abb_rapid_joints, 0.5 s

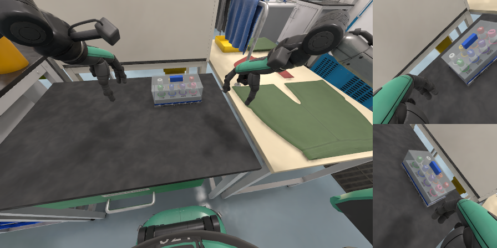R joints 54 73 -29 125 79 -75 15, 467 -234 983, -1 0 -100, 87 49 -1, 70, tips 15 4 124, 24 89 125, 6 89 125, -10 40 66, -21 40 59. L joints 98 58 -73 122 66 -83 56, 502 150 1015, 2 0 -100, -99 13 -2, 70, tips 15 -4 125, 24 -89 125, 6 -89 125, -10 -40 66, -21 -40 59. Torso joints 207. Base. Head -8 42. Camera 155 -12 1248, 61 -10 -78, -14 -99 2
T_ROB_R: MoveAbsJ [54.0,72.7,-29.5,124.9,79.4,-75.1,15.2], vmax, fine, tool0;
T_ROB_R: g_MoveTo 70.0;
T_ROB_R: Set_thumb [15.2,4.0,124.3];
T_ROB_R: Set_index [23.6,88.8,125.5];
T_ROB_R: Set_middle [6.2,89.3,125.0];
T_ROB_R: Set_ring [-9.8,40.0,66.1];
T_ROB_R: Set_little [-21.1,39.7,59.1];
T_ROB_L: MoveAbsJ [98.3,58.1,-72.7,122.5,66.3,-82.8,55.9], vmax, fine, tool0;
T_ROB_L: g_MoveTo 69.8;
T_ROB_L: Set_thumb [14.9,-4.2,124.5];
T_ROB_L: Set_index [24.1,-89.2,125.4];
T_ROB_L: Set_middle [5.9,-88.9,125.0];
T_ROB_L: Set_ring [-10.1,-39.9,66.1];
T_ROB_L: Set_little [-21.1,-39.5,59.1];
Set_torso [206.8];
Set_base [0.0,0.0,0.0];
Set_head [-7.9,42.0];

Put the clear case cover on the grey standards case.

T_ROB_R: MoveAbsJ [54.1,72.6,-29.5,124.9,79.3,-75.2,15.2], vmax, fine, tool0;
T_ROB_R: g_MoveTo 70.1;
T_ROB_R: Set_thumb [15.3,4.1,124.3];
T_ROB_R: Set_index [23.6,89.0,125.4];
T_ROB_R: Set_middle [6.2,89.6,125.0];
T_ROB_R: Set_ring [-9.9,39.9,66.2];
T_ROB_R: Set_little [-20.8,39.6,59.1];
T_ROB_L: MoveAbsJ [96.7,68.5,-70.1,128.6,70.2,-80.6,51.7], vmax, fine, tool0;
T_ROB_L: g_MoveTo 69.5;
T_ROB_L: Set_thumb [15.0,-4.7,124.4];
T_ROB_L: Set_index [24.1,-89.4,125.4];
T_ROB_L: Set_middle [5.9,-89.1,125.0];
T_ROB_L: Set_little [-20.7,-39.6,59.2];
Set_base [-0.1,0.0,0.0];
